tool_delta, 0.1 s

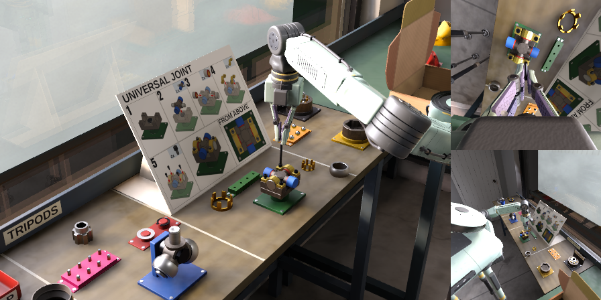R 139 709 1346, 0 100 0, -96 0 28, 4. Base. Camera 876, 0 49 87, 100 0 0

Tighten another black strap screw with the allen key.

R500501500500500526496 B500500500
